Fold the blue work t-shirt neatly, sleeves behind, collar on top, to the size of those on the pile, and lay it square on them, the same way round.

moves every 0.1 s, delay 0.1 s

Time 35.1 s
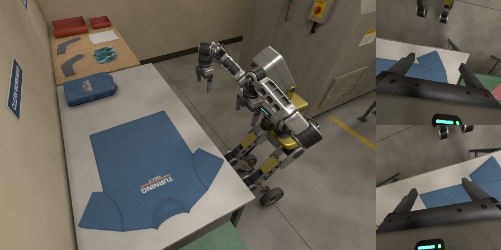C545 R513675501500600500540500408110e535654561 L557671433500600500540500408110e600649387

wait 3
R500501500e499497502 L500501500e500497497
Re498494504 Le500494495
Re498493505 Le500492495
Re498493505 Le500492495
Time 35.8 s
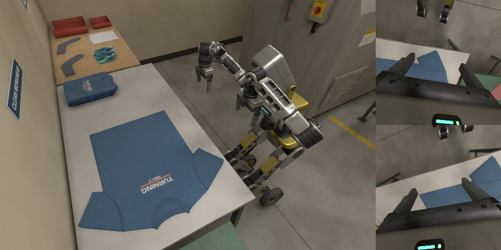C545 R513675501500600500540500408110e535652562 L557671433500600500540500408110e600648386

Re498491505 Le500491494
Re498490506 Le500489493
Re497489506 Le500488493
Re497488506 Le500488493
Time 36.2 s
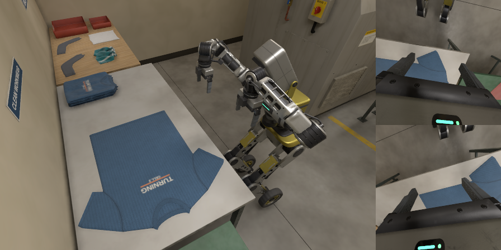C545 R513675501500600500540500408110e534649564 L557671433500600500540500408110e601644383

Re497488506 Le500488493
Re497488506 Le499488494
Re497488505 Le499487494
Re498487505 Le499487494
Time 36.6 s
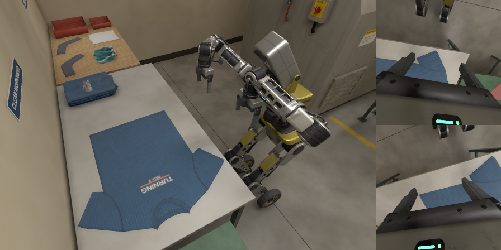C545 R513676501500600500540500408110e533643566 L557671433500600500540500408110e600639380

Re498487505 Le499487494
Re498487504 Le499487495
Re498487504 Le499487495
Re498487504 Le499487495
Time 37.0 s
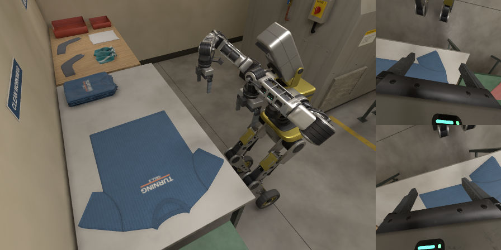C545 R513676501500600500540500408110e532638568 L557671433500600500540500408110e600633378

Re498489503 Le499489496
R500499500e498491502 Le499491497
Re499493502 L500499500e499492498
Re499494501 Le499494498
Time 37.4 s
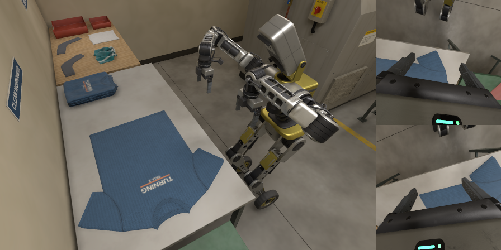C545 R513676501500600500540500408110e531633570 L557671433500600500540500408110e599628376

hold
Re500497500 Le500497499
hold
L500499500
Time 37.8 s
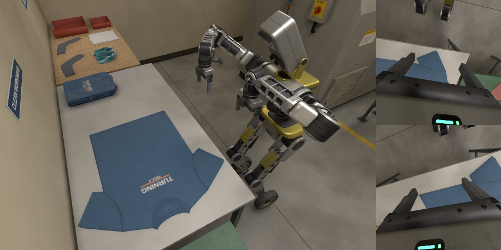C545 R513676501500600500540500408110e531631570 L557671433500600500540500408110e599627376

hold
hold
B500500498
B500500490
B500500477
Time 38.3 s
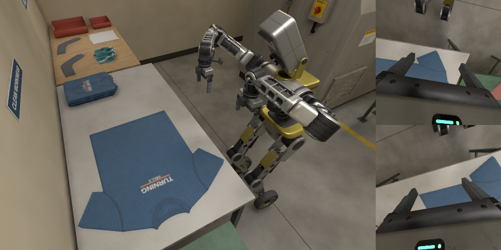C545 R513675501500600500539500408110e531631570 L557671433500600500540500408110e599626376

B500500462
R500500501 B500500449
L499500501 B500500439
R500500501 B500500432
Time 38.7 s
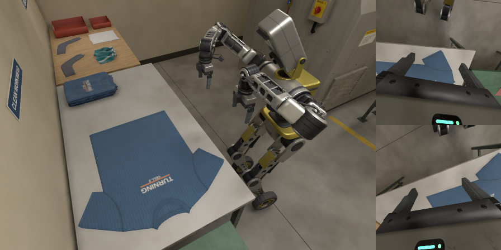C545 R515675512500600500530500404110e540631579 L551671440500600500530500405110e587626379

B500500428
B500500427
B500500430
B500500436
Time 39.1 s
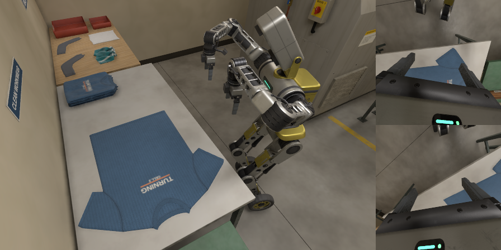C545 R522675535500600500509500400110e561631595 L542671457500600500509500400110e565626389

B500500444
B500500455
B500500469
B500500483
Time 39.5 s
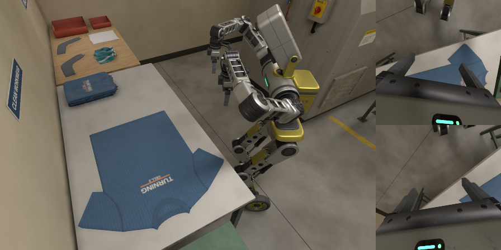C545 R532675551500600499491499400110e580631604 L538671471500600500492500400110e548626400

R499499499 L500500499 B503500495
B514500500
R499500499 L500500499 B529500501
B542500500
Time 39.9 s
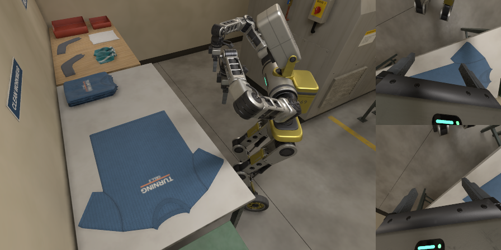C545 R532675554500600500489500401110e581631605 L536671473500600500489500401110e544626402

B552500500
L499500500 B558500500
B560500500
B557500500
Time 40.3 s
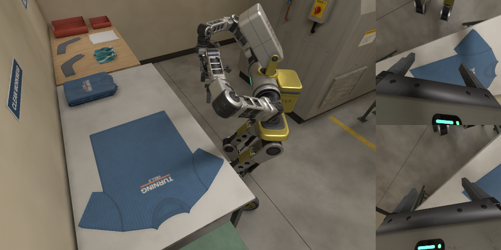C545 R510675556500600500489500401110e560631607 L515671475500600500489500401110e523626405

B550500500
B539500500
B526500500
B511500501
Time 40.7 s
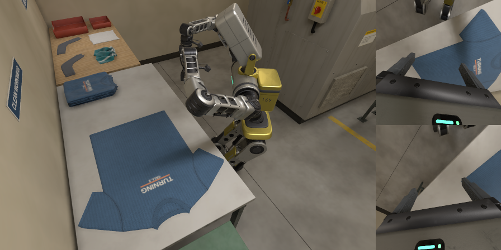C545 R488675558500600500489500401110e538631610 L492671478500600500489500401110e501626407

B501500506
B498500518
B499500532
R498501499 B500500545
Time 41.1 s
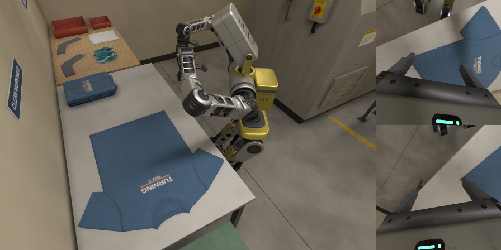C545 R484675557500600500491500400110e533631609 L491671476500600500491500400110e500626406

L500500499 B501500555
B501500564
R500500499 L500500499 B501500570
B500500573
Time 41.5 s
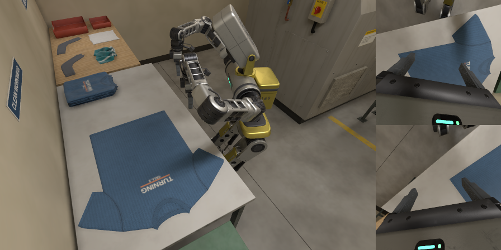C545 R475675541500600500507500400110e515631601 L494671463500600500507500400110e515626395

B500500574
B500500573
B500500568
B500500561
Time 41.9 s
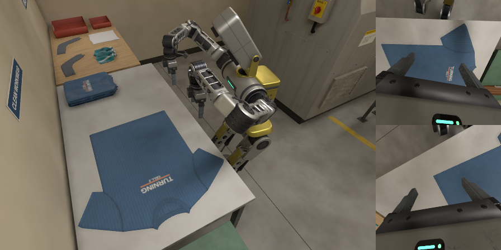C545 R467675518500600500529500404110e492631585 L503671446500600500529500404110e539626384

B500500551
B500500540
R500500501 B500500527
B500500513
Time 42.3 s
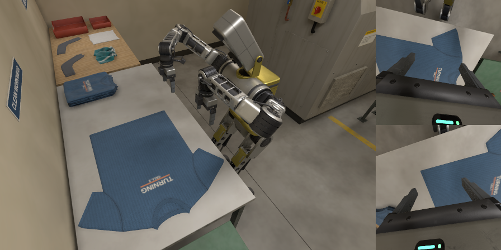C545 R464675501500600500544500410110e479631571 L511671435500600500544500410110e557626380

R500500502 L499500501
hold
hold
hold
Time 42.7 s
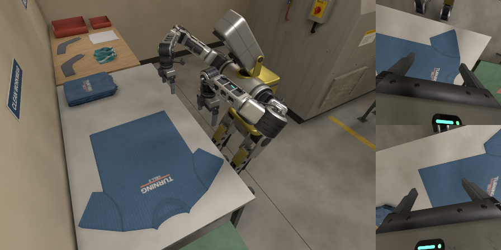C545 R464675499500600500546500411110e477631569 L513671434500600500546500411110e559626380

R497505501500511500500 L499505495500504500500
R494510502500522500493 L498511490500507500493
R491515503500532500500 L497516485500510500500
R490517503500539500497e501501503 L496519482500513500497
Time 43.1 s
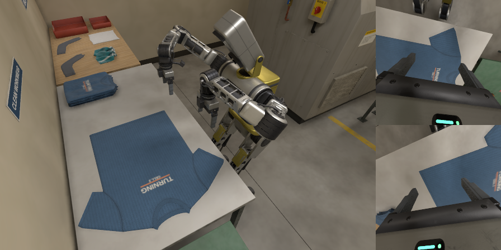C545 R463677499500600500531500405103e477631570 L512673432500600500541500409103e559628378

R489519504500542500500 L496520481500514500500
R489518504500542500495 L496520481500514500495
R489519504500542500500 L496520481500514500500
R489519504500542500496e500502501 L496520481500514500496
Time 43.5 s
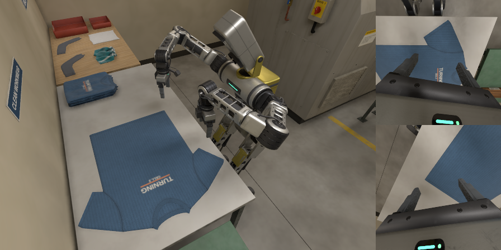C545 R458685501500600500471500404095e477633571 L510681424500600500522500402095e562635374

R489519504500543500500 L497520481500514500500
R488517503500543501496 L497520480500514500496
R488518504500542500500 L496520480499514500500
R489519504500542500496e499501500 L496520481499514500496
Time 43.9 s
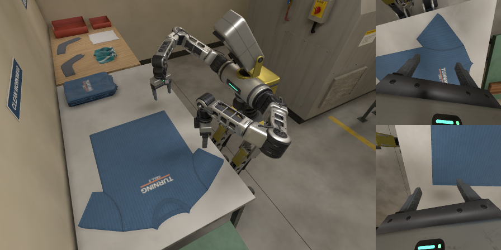C545 R454693503500600500420500440087e477634571 L509690416500600501501501400087e565642370

R489519504500542500500e498504500 L496520481500514500500
R489518503500542501496e496510500 L496520481500514501496
R489519503500542500500 L496520481500514501500
R489519504500542500496 L496520481500514500496
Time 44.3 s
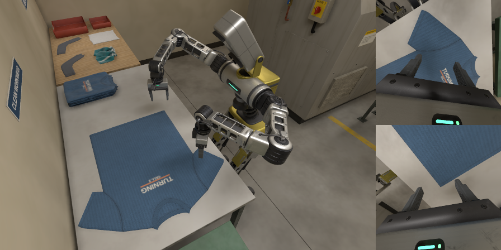C545 R449702504500600500400500499079e475637571 L507699407500600500479500402079e568648368

R489518504500543500500e495512500 L496520481500514500500e505507498
R489518504500543500496 L496520481500514500496
R489519504500542500500 L496520481500514500500
R489519504500542501496 L497520480499514500496
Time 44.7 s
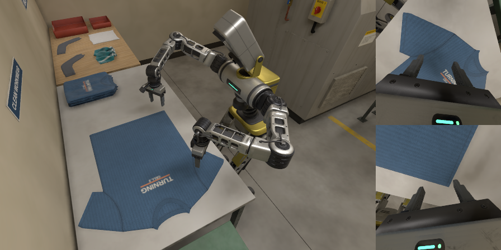C545 R444710506501600500420501559071e474641570 L505708399500600500459500409071e570652367

R489518503500542501500e496512498 L496520481499514501500
R489518504500542500496 L496520481500513500496
R489519504500542500500 L496520481500514500500
R489519504500542500496 L496520481500514500496
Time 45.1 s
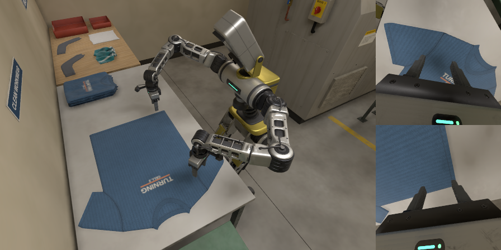C545 R439718508500600500470500595063e472646569 L503717391500600500441500419063e571656366

R489519504500543500500 L496520481500514500500
R489518504500543500496 L496520481500514500496
R488518503500542500500 L496520481500514501500
R489518503500541500497 L497519481499514501497
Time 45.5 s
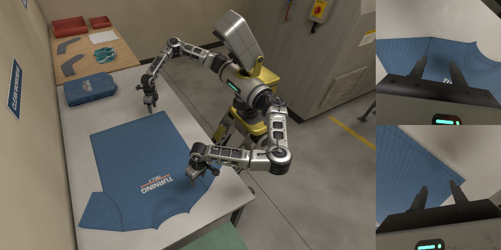C545 R434726509500600500533500594055e470649568 L502726382500600500425501434055e571660366

R490517503500539500500 L497518482499513500500e496505501
R491515503501535501500 L496516485500511500500e496503501
R493512503501527500500 L497513488500508500500
R495508502500519500500 L499509491500506500500
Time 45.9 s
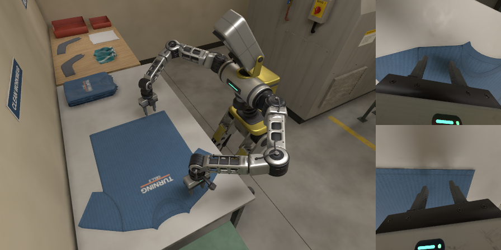C545 R430734511500600500579500561052e469651565 L500733375500600500414500449052e570663366

R497504501499510500500 L499504496
R499502500500503500497 L499501499500501500497
R500500500500500500497 L500500500500500500497
hold
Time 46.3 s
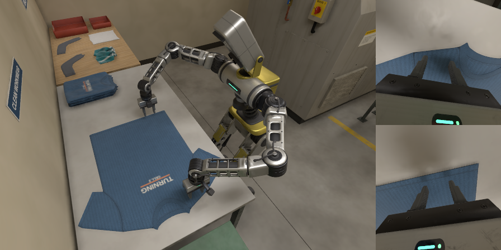C545 R428736511501600500589500545049e468653564 L500736373500600500411500454051e569664366

hold
hold
R500506500 L499506501
R500512500 L499512501
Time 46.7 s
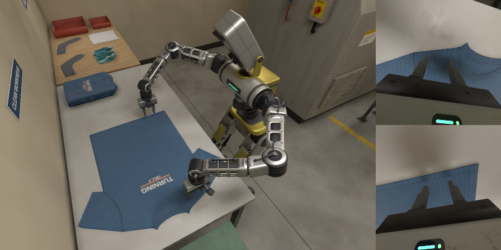C545 R428736511500600500589500546049e468653564 L500736373500600500411500454049e569664366

R500515500 L499515501
R500514500 L500514500
R500512500 L500511500
R500509500 L500509501
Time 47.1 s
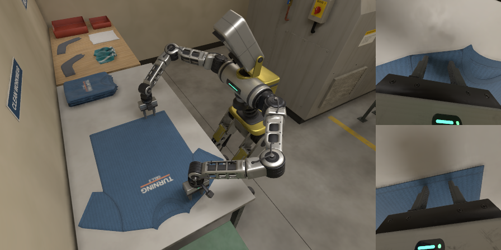C545 R428742511501600500589500546049e468655563 L500742373500600500411501454049e568666367

R500506500 L500506501
R500504500 L500504500
R500503500 L500504500
R500504500 L500504500
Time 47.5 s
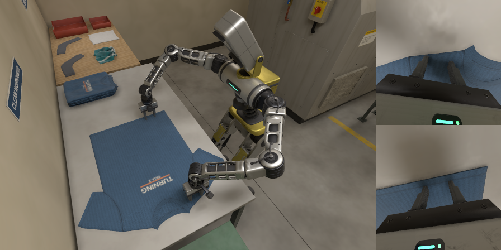C545 R428744511500600500589500546049e467656562 L499744373500600500411500454049e568667367

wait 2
R500503500500500500495 L500503500500500500495
R500502500500500500490 L500502500500500500490
hold
R500502501501500500490 L501502500500500499490
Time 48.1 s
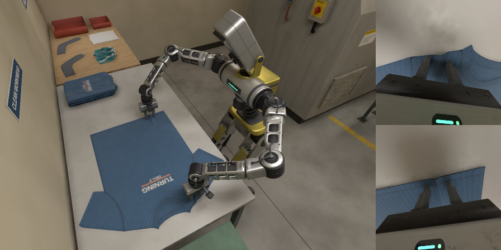C545 R428744511500600500589500546039e467656562 L499744373499600500411500454039e568667367

R500502501501500500490 L501502500500500499490
R500502500500500500503 L500502500500500500503
hold
hold
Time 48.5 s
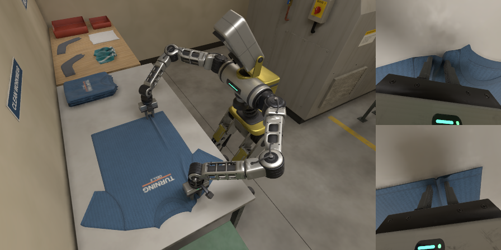C545 R428744511500600500589500546029e467656562 L499744373500600500411500454032e568667367

R501502501500500500492 L501502499500500499492
hold
hold
hold
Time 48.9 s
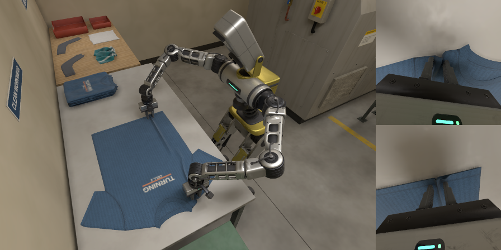C545 R428744511500600500589501546024e467656563 L499744373500600500411500454025e568667367

R500502500501500499495 L500502500500500500495
hold
R500502500500500500500
R500502501 L501502500
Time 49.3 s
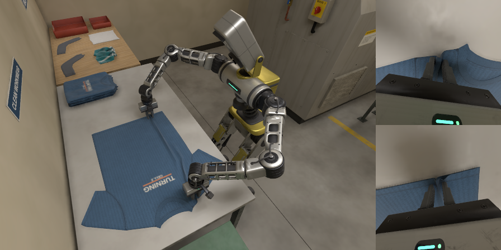C545 R428744511500600500589500546020e467656562 L499744373500600500411500454020e568667367

R500502501500500500491 L501502500500500500491
hold
hold
hold
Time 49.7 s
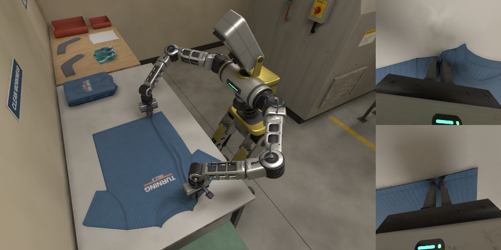C545 R428744511500600500589500546012e467656562 L499744373499600500411499454012e568667367

R500502500500500500494 L501503500500500499494
R500502500500500500494 L501503500500500499494
hold
hold
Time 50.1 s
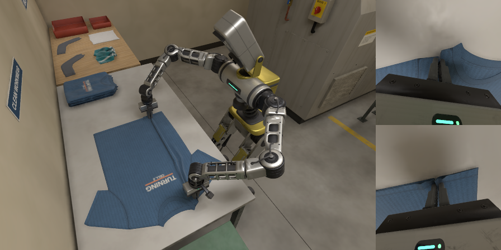C545 R428744511500600500589500546006e467656562 L499744373500600500411500454005e568667367

hold
R500502501500500500490 L500502500500500500490
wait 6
R498495500 L499496498
R496487499 L497488497
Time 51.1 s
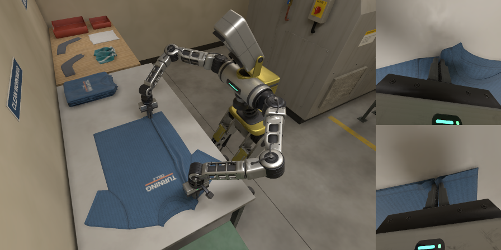C545 R428744511500600499589501546005e467656563 L499744373499600500411499454004e568667367

R493479497 L494479495
R492475497 L493474495
R492473497 L492473495e494487501
R491473497 L493473495
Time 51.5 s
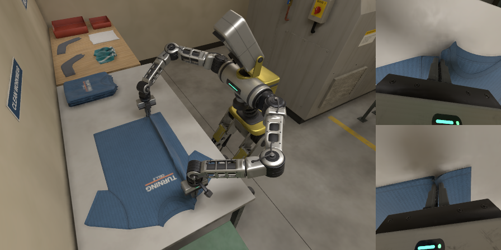C545 R426736510500600499589501546005e468654563 L497736371499600500411500454004e568665367

R492475497 L494475495
R493478498 L494479495
R495483498501500500500 L495483496
R496488499 L496487497
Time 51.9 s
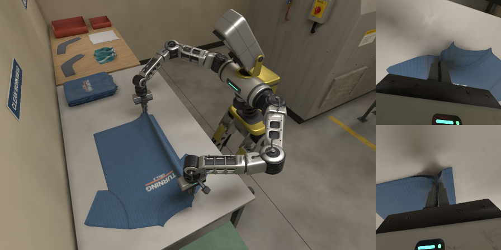C545 R422725509500600499589501546005e468649562 L494726369500600500411500454004e566660367

R498494499 L499494499
R499498500
hold
L500500499
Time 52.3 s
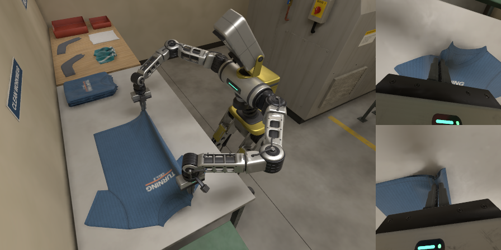C545 R421722509500600500589500546005e468648561 L493722369500600500411500454004e565659368

hold
hold
hold
L500500500
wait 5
R496493498499500501500 L496493498499500501500
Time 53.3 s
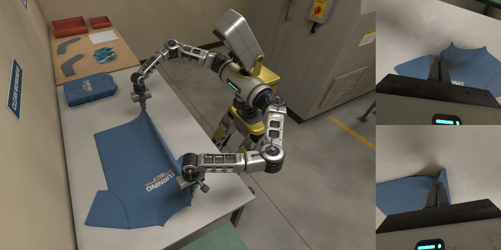C545 R421722509500600500589500546005e468648561 L493722369500600500411500454004e565659368

R492486496499500502500 L492486495498500502500
R488479494498500504500 L489479493498500503500
R486475493498500505500 L487475492498500504500
R485473493498500505500 L486473492497500505500
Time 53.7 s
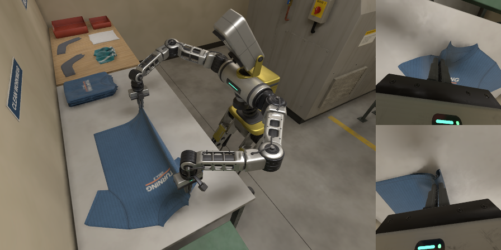C545 R417715507496600498589505546005e468647560 L489715367496600498411496454004e564657368

R485473493498500505500 L485473492497500505500e496488503
R485473493497500505500 L486473492497500505500e493486504
R486473493497500505500 L486473492497500505500
R486472493497500505500 L486473493497500505500
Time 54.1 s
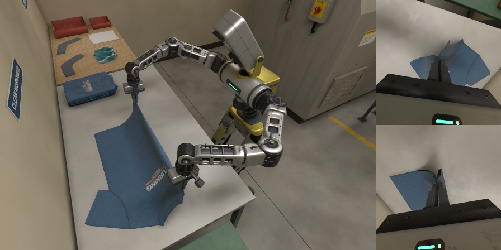C545 R411704504488599494588513545005e468644558 L483704363489599494412487455004e562652369

R486472493497500506500 L486472492497500506500
R486473493497500506500 L486472492497500506500
R486473493497500507500 L487473493496500506500
R487474494497500506500 L488474494496500506500
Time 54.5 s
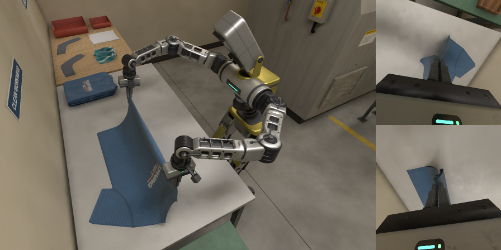C545 R405692501480598490587522545005e468640556 L477692360480598490413478455004e559649371

R489477494497500505500 L489477494497500505500
R492482496498500504500 L491482495498500504500
R494488497499500503500 L494487497498500503500
R497493499 L497493498499500502500
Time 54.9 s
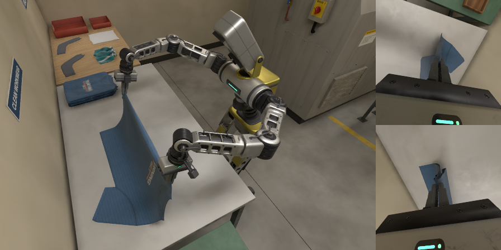C545 R401683498474595486585530544005e469638554 L473683358474595486415470456004e557646373

R499498500500500501500
hold
R500500500
hold
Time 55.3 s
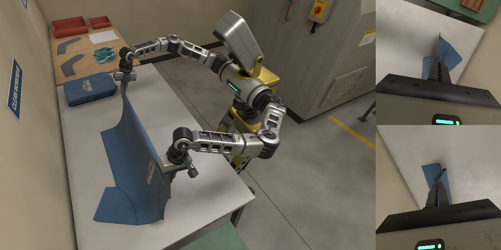C545 R400682498473595486585531544005e469637553 L472682358472595486415469457004e557645373

hold
hold
hold
hold
hold
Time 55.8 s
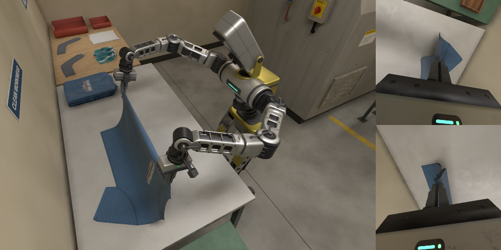C545 R400682498473595486585531544005e469637553 L472682358472595486415469457004e557645373

hold
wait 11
R500501501 L501501500
R504504503 L505504502
R510508505501500499500 L510508505500500499500
